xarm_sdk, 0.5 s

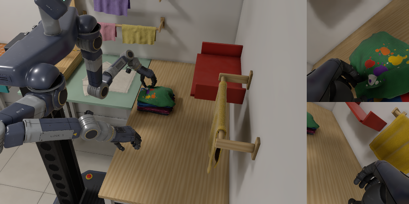R 358 -211 1113, 11 10 -99, 76 63 14, 30, tips 15 24 124, 21 69 125, 4 69 125, -13 70 122, -28 72 109. L 315 481 894, 10 -1 -99, -99 1 -10, 25, tips 15 -26 124, 21 -67 125, 4 -66 125, -13 -65 122, -27 -68 109. Base. Camera 591 -945 1982, -13 75 -64, 99 17 0
right.set_servo_cartesian([358.4, -210.8, 1112.7, 171.8, -0.3, 129.8])
right.set_gripper_position(269)
right.move_thumb(15.0, 24.0, 124.4)
right.move_index(20.8, 69.4, 125.0)
right.move_middle(3.6, 69.5, 124.9)
right.move_ring(-12.7, 69.5, 121.9)
right.move_little(-27.8, 71.8, 109.2)
left.set_servo_cartesian([314.6, 480.5, 893.8, -174.1, -0.3, -90.4])
left.set_gripper_position(223)
left.move_thumb(14.8, -26.1, 124.0)
left.move_index(21.2, -67.1, 125.1)
left.move_middle(4.1, -65.6, 125.0)
left.move_ring(-12.6, -64.8, 121.8)
left.move_little(-27.2, -67.8, 109.2)
base.move(0.0, 0.0, 0.0)

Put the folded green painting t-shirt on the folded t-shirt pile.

right.set_servo_cartesian([358.4, -210.7, 1112.7, 171.7, -0.3, 129.8])
right.move_thumb(15.2, 24.6, 124.5)
right.move_index(20.8, 69.3, 125.5)
right.move_little(-27.8, 72.0, 109.2)
left.set_servo_cartesian([308.9, 480.4, 893.5, -174.1, -0.3, -90.4])
left.set_gripper_position(100)
left.move_thumb(14.9, -32.7, 124.1)
left.move_index(21.2, -59.8, 125.2)
left.move_middle(4.1, -56.3, 125.2)
left.move_ring(-12.6, -54.1, 121.8)
left.move_little(-27.2, -58.1, 109.2)
